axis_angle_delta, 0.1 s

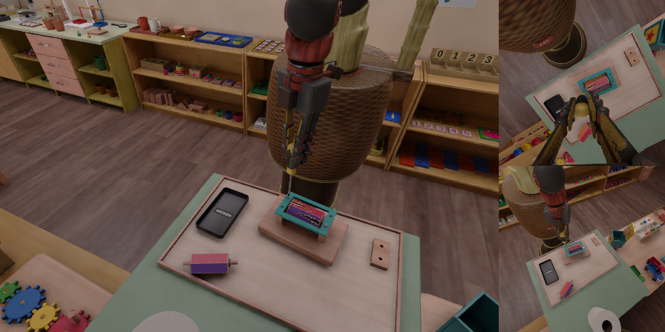R 384 31 937, 0 0 -100, 44 90 0, 24. Camera 853 170 1312, -67 -36 -65, -47 88 0

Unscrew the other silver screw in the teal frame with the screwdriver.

position: 0.0 -0.1 0.0; rotation: 0.00 -0.01 -1.00 31.0; gripper: 1.5
